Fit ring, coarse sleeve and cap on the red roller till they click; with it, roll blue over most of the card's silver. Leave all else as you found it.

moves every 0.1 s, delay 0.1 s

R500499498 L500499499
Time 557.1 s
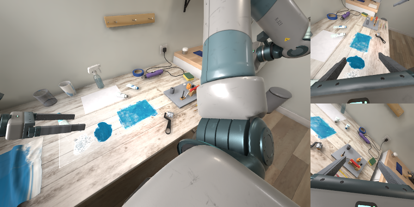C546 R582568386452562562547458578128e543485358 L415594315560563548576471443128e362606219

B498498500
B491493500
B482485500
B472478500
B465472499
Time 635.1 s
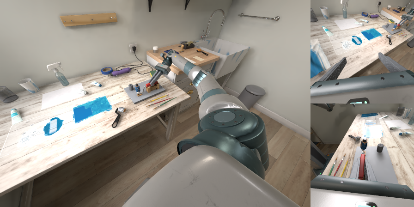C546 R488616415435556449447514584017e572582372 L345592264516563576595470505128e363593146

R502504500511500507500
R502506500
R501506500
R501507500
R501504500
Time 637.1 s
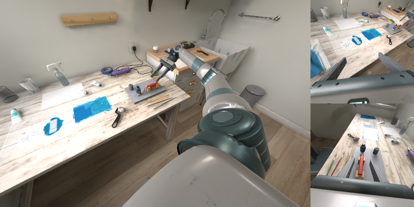C546 R497603419430557456447500585060e578575372 L345592264515563576595470505128e363593146

R511475505
hold
hold
hold
hold
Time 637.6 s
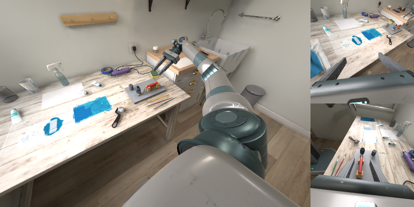C546 R500595421430557456447500585060e577573372 L345592264516563576595470505128e363593146

hold
hold
hold
hold
hold
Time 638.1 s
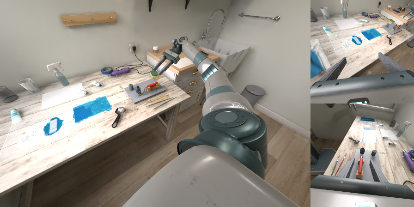C546 R500595421430557456447500585060e577573372 L345592264516563576595470505128e363593146

hold
hold
hold
hold
hold
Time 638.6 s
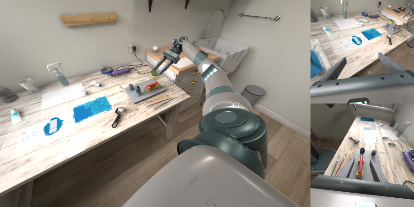C546 R500595421430557456447500585060e577573372 L345592264516563576595470505128e363593146

done
